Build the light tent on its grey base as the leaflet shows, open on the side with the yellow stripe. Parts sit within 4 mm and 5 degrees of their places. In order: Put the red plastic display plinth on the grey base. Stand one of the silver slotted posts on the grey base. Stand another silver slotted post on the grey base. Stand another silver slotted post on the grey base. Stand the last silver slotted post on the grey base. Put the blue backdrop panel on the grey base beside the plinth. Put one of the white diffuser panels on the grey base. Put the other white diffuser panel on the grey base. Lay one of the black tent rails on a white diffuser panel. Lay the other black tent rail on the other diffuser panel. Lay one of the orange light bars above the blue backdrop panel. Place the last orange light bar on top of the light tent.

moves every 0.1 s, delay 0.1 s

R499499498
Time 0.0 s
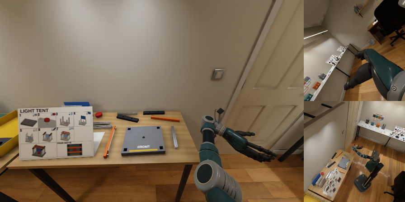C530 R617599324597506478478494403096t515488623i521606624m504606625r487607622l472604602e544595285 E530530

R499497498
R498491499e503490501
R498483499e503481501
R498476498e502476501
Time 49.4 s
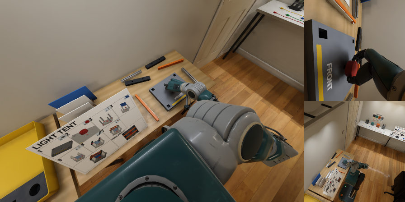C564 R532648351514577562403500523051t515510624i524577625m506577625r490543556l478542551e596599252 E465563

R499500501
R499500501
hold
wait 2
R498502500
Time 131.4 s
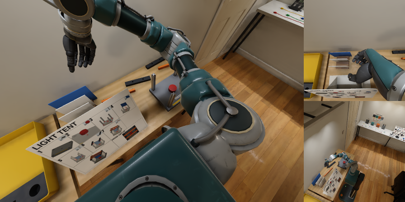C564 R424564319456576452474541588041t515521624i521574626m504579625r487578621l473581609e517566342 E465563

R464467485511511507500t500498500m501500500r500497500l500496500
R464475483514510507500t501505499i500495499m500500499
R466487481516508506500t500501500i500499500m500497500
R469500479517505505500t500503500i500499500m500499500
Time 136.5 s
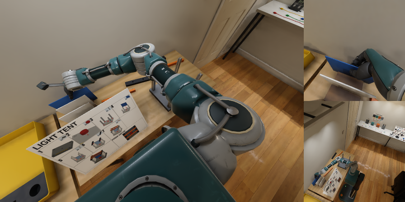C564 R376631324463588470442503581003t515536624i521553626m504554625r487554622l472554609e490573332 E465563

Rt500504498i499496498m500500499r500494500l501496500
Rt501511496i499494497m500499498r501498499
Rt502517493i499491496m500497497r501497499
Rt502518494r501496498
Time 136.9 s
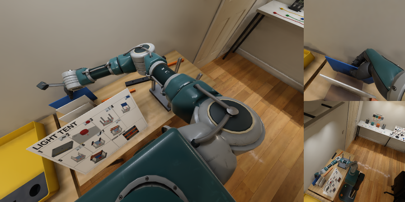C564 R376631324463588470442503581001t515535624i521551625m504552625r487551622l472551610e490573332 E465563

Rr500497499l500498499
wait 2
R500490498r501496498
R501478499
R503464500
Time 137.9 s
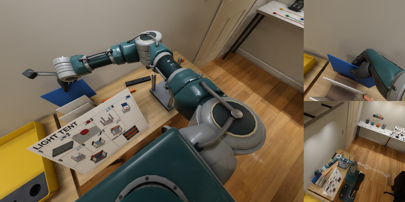C564 R382613327461588473443501582000t516538624i521552626m504552624r487549621l472549609e495564336 E465563

R545473520503501503500e546488515
R544474520503501503500r501498499e548488512
R544475519503501502500e549487509
R544475519503501502500e550486506
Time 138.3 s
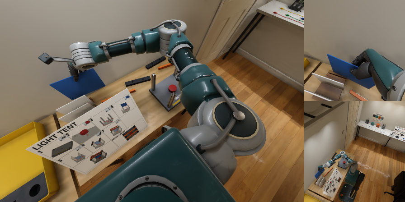C564 R400602336457587477445494584000t516538624i521552626m504552624r488550622l472549609e514559342 E465563

R545475519503502502500
R546476518503501502500
R547477516503501502500
R548478514503500502500e552488492
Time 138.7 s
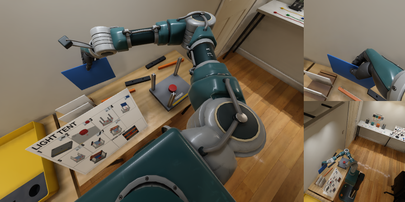C564 R419591344453587482447489584000t516538624i521552626m504552624r488550622l472549609e535554343 E465563

R548480513504500501500
R549482511504500500500
R551484509503500500500
R552486507503499500500
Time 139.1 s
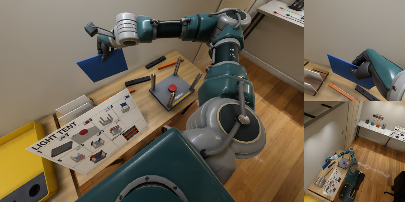C564 R440583350452587488448483584000t516538624i521552626m504552624r488550622l472549609e557550338 E465563

R553488506502498499500
R552489507501497499500
R552490508501497499500t500515495
R552491510500497499500
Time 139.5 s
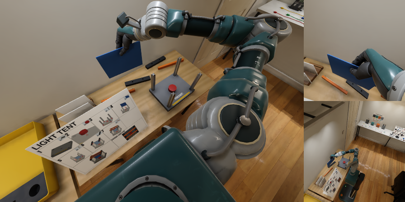C564 R462579354453587489446481582000t516538624i521552626m504552624r488550622l472549609e578549326 E465563

R552491511499497499500
R552491513498496499500
R552493513497496499500
R552493515496496499500
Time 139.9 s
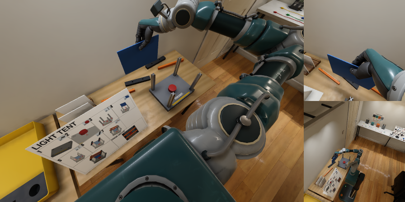C564 R485575359454588485442483580000t516538624i521552626m504552624r488550622l472549609e593550312 E465563

R551494515496496499500
R551494516496495499500
R550495515496495499500
R545502513497496499500
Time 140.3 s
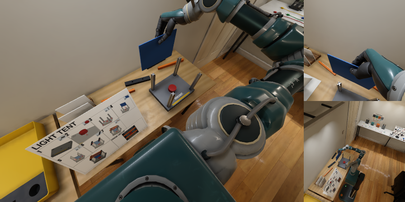C564 R507573366456587477437489577000t516538624i521552626m504552624r488550622l472549609e600550301 E465563

R537510511498496499500
R522517506498498499500
R508518501
R500512498
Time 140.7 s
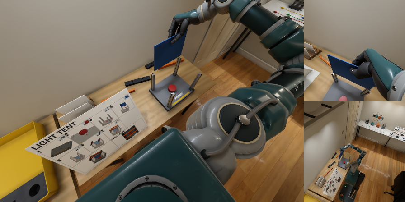C564 R520578370458586472434492575000t516538624i521552626m504552624r488550622l472549609e602550298 E465563

R499504498
hold
hold
R498499498502499499500
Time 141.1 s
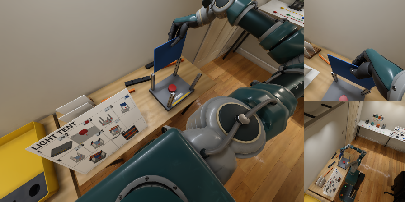C564 R520581370458587473434492575000t516538624i521552626m504552624r488550622l472549609e602550297 E465563

R496499498503499498500t499515494m501498500
R496499497503499498500
R497499497503499499500
R498502498502499499500
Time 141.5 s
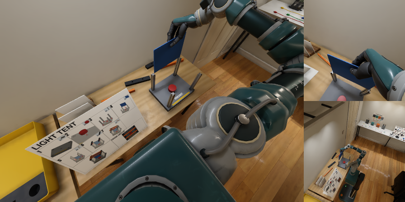C564 R519581369461588475433491574000t515538624i521552626m505552625r488550622l472549609e602550298 E465563

R499505499
R499506499
R499505498
R498504497
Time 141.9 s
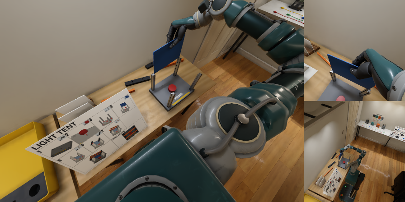C564 R519583370461589476432491573000t515538624i521552626m505552625r488550622l472549609e602550298 E465563

R498502496
R499502498499500501500
R501503500499500502500
R503504501498500503500
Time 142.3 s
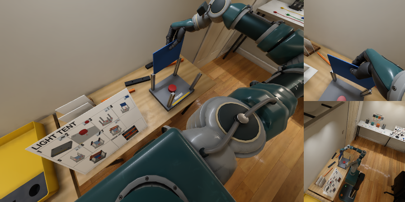C564 R518585369461588475432491573000t515538624i521552626m505552625r488550622l472549609e602550298 E465563

R505505502498500503500
hold
R501501499499500501500
hold
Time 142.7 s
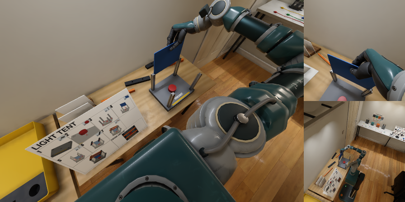C564 R520587370458587473433490573000t515538624i521552626m505552625r488550622l472549609e602550297 E465563

hold
hold
R500509499
R500520499
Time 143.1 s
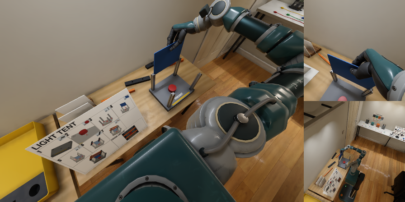C564 R520587370457586473433490573000t515538624i521552626m505552625r488550622l472549609e602550297 E465563

R500528499
R500531499m500497498r500499499
R500534498
R500535498
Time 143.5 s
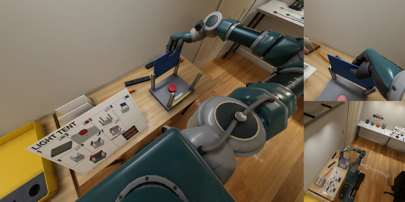C564 R520600370457586472433490573000t515538624i521552626m505551624r488550621l472549609e602550298 E465563

R500535499
R500536499
R499535499
R500532498
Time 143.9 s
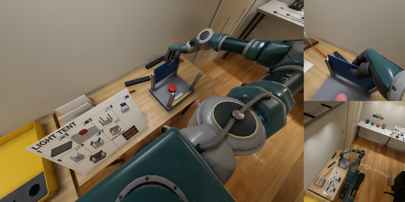C564 R520613371457586472433490573000t515538624i521552626m505551624r488550621l472549609e600551301 E465563

R500525499r499500500
R500518499
R500509498
R500502498501500500500
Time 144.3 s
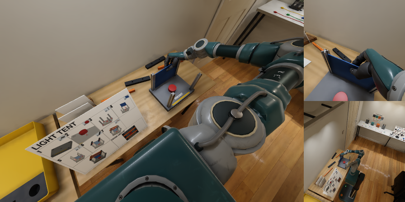C564 R520625371457586472433490573000t516538624i521552626m505551624r487550621l472549609e598552305 E465563

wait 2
Rt499510496i500492497m500498499r501499500
R500499499t500504499i500497499m500499500r501500500
Rt500499500i500501500m500501500r500501500l500501500
R500499498500500500500i499501500r499502500l500502500
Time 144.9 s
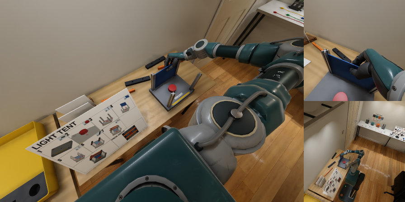C564 R520625371457586473433490573000t516538624i522553626m505552624r487550621l472548609e598552305 E465563

Rt499499500i499502500m500502500r499503500l500503500
Rt499498500i500502500m500503500r500503500l500503500
R499499499t499494500i500507499m500507500r500507500l499507500
Rt499489500i500513500m500513501r501510500l499515500
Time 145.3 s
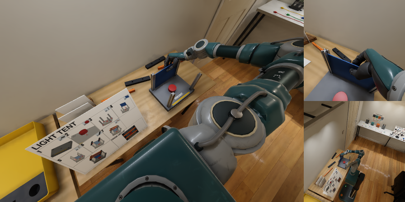C564 R520625371457586473433490573004t516536624i521555626m505554624r487553621l473551609e598552305 E465563

Rt499488500i500514500m500514501r500515500l500519500
Rt500492500r500513500
Rt500497500r500508500l501508500
hold
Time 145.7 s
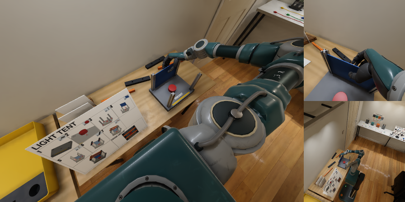C564 R520625371457586473433490573030t515524624i521569626m505569625r487568621l472570609e598552305 E465563

hold
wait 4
R500498498
hold
hold
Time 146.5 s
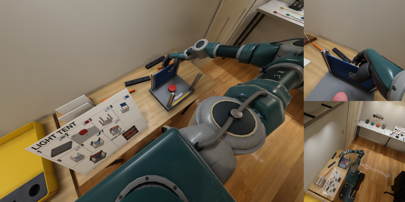C564 R520625371457586473433490573032t515523624i521571626m505570625r487571621l473573609e598552305 E465563

hold
R499489498
R499477498
R499466498
R495462497
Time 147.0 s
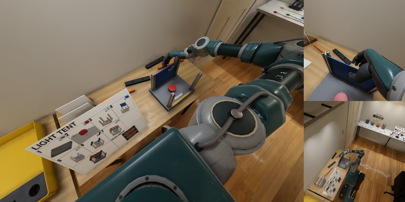C564 R520621370457586473433489573032t515523624i521571626m505570625r487571621l473573609e599551303 E465563

R480469491500501499500
R464482485500501498500
R452493480501501497500
R448499479501501496500m499501500
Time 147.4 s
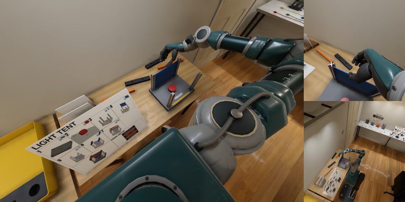C564 R512609368458587474433490574032t515523624i521571626m505570625r487571621l473573609e599550302 E465563

R447501478501501497500
R447501477501502497500
R447501477502502497500
R447501476502502497500
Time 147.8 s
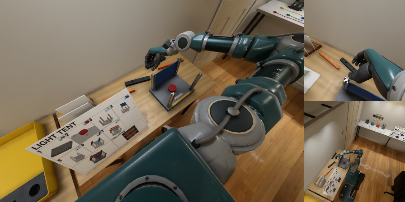C564 R493609361461589475434492575032t515523624i521571626m504571625r487571621l473573609e594552310 E465563

R448501476501502497500e470505531
R448500476501502497500e466503532
R448499476502501497500
R449499475502501497500
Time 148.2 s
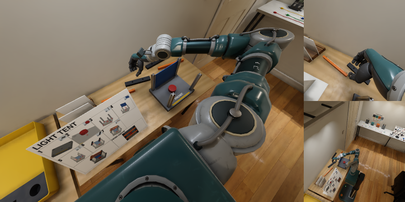C564 R469610350465591478435494576032t515523624i521571626m504571625r487571621l473573609e581555324 E465563

R449499474501502497500
R449499473501502498500
R449498474502502498500e444507522
R449497475502502497500e441504519
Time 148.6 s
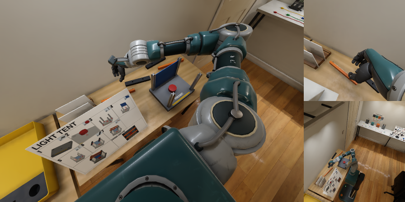C564 R447609340469593480437496577032t515523624i521571626m504571625r487571621l473573609e561558336 E465563

R449497474e438502514
R449497474501501498500e438502509
R449496475502502498500e436501504
R449495475502502498500e436501499
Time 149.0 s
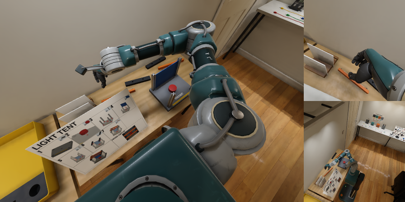C564 R426609330472594482438497579032t515523624i521571626m504571625r487571621l473573609e535560343 E465563

R449495475502501498500e437499494
R449495476501501498500e440497490
R449495476501502498500
R450496477502502498500
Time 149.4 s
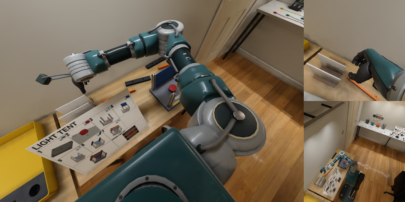C564 R404607321475595484440497580032t515523624i521571626m504571625r487571621l473573609e509559341 E465563

R454502478
R462510481501501499500e460505480
R478517489e475507486
R492519496
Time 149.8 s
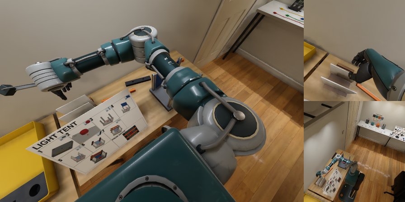C564 R386608313477596486442498581032t515523624i521571626m504571625r487571621l473573609e488560334 E465563

R500514499
hold
hold
hold
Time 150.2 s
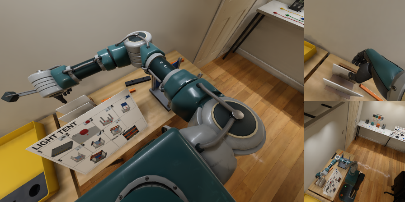C564 R383613312477596486442498581032t515523624i521571626m504571625r487571621l473573609e486562332 E465563

R501508500
R502516500
R502521500
R501522499
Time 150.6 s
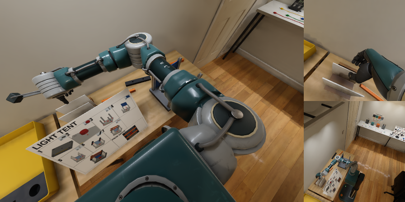C564 R384617312477596486442497581032t515523624i521571626m504571625r487571621l473573609e486564332 E465563

R500522499e498509497
R500522498
R500519498
R500518499
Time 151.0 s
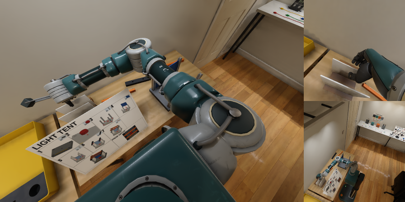C564 R384625312477596487442497581032t515523624i521571626m504571625r487571621l473573609e486569331 E465563

R500510499
R500503499
hold
hold
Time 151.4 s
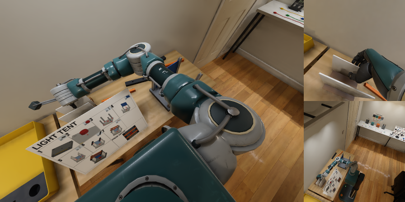C564 R384631312477596487442497581032t515523624i521571626m504571625r487571621l473573609e486572330 E465563

hold
hold
R501500499
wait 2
R500500499
hold
Rt500502501i500496500m500497500r500498500l500497500
Rt500504501i500493500m500495500r500496500l500495500
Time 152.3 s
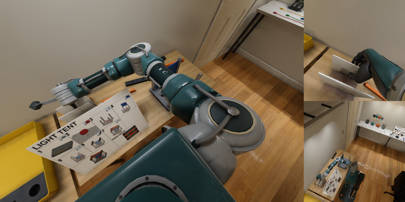C564 R384631312477596487442497581032t515523624i521570626m504571625r487571621l473573609e486572330 E465563

Rt500505500m500495500r500496500l500495500
Rt500506500i500493500m500495500r500496500l500495500
Rt500506500i500493500m500495500r500496500l500495500
Rt500505500i500493500m500495500r500496500l500495500
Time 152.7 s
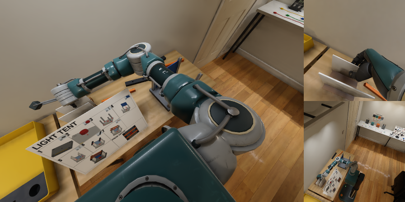C564 R384631312477596486442497581019t515529625i521562626m504564625r487566621l473566609e486572330 E465563

Rt500506500i500493500m500495500r500496500l500495500
Rt500506500i500493500m500495500r500496500l500496500
Rt500506500i500494500m500494500r500495500l500495500
Rt500506500m500494500r500495500l500495500
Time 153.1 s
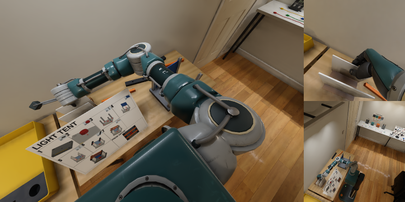C564 R384631312477596487442497581005t515536625i521554627m504558626r487561621l473560609e486572330 E465563

Rt500501500i500497499m500494500r500495500l500495500
Rt500505498i499494498m500499499r500493500l500493500
Rt501512495i499491496m501499498r500490500l500493500
Rt502519493i499488496m501498498
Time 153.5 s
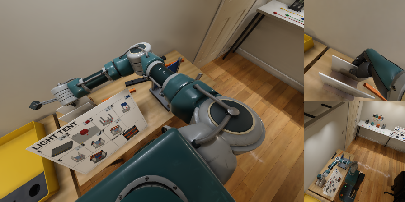C564 R384631312477596486442497581001t515537625i521552626m504553625r487553622l473553609e486572330 E465563

Rt502520492r501497499
R500498499m500498499r502496498
R500490499t502520493
R500479499r501497499
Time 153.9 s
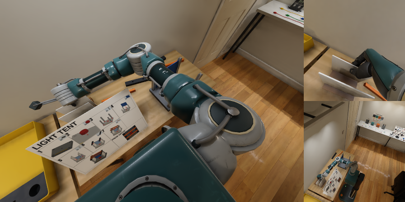C564 R384631312477596486442497581000t515537625i522551626m504552624r487551622l472550609e486572330 E465563

R502467501501499499500e500480505
R507461505501497498500e506475509
R518466515503492497500e520476515
R529477526504487496500e536480520
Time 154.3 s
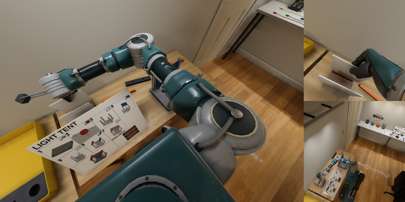C564 R386617314479597487439497579000t516537625i522551626m504552624r488550622l473550609e488564333 E465563

R536485533504484495500e542480520
R538488534504482495500
R539488532504482495500
R539486530504482495500
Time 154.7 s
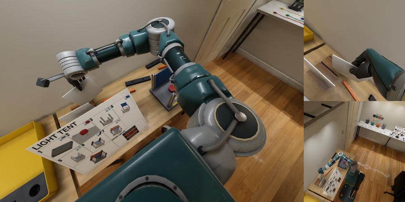C564 R402611328489599490422498562000t516537625i522551626m504552624r488550622l473550609e504557340 E465563

R541486526503482495500
R543486524501482496500
R546486520499482496500
R548485517499482497500
